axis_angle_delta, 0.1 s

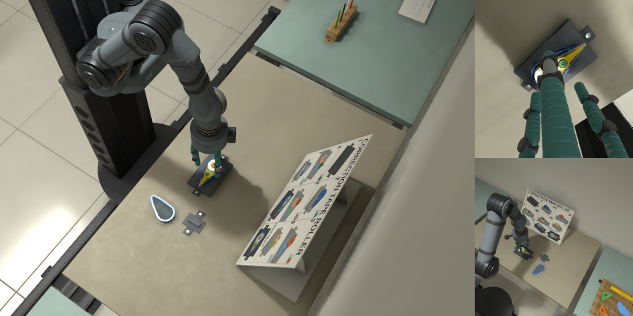R 428 -103 65, 1 0 -100, 1 -100 0, 64. Camera 826 -633 1308, -24 41 -88, 84 54 3

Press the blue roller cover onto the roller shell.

position: -0.8 -4.3 0.4; rotation: 0.13 0.15 0.98 2.5; gripper: 7.1
